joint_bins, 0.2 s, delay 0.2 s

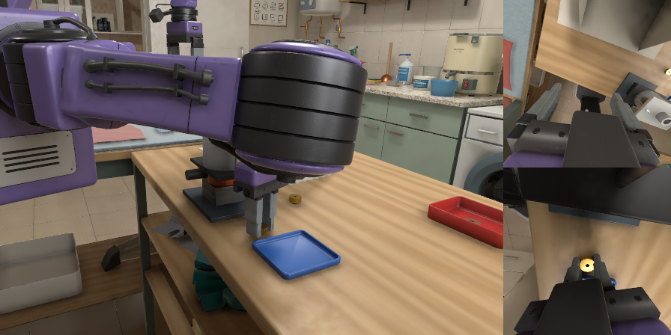R joints 92 79 76 133 -68 -97 -11, 369 -273 17, 0 0 -100, 100 9 0, 26. L joints 155 19 34 95 -4 -89 62, 490 146 259, 0 0 -100, 0 -100 0, 94. Torso joints 672. Base. Camera -65 -711 328, 65 70 -31, 74 -68 2

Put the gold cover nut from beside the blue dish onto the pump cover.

150 127 140 127 168 99 121 0 128 128 128 128 128 128 128 255 128 128 128 128
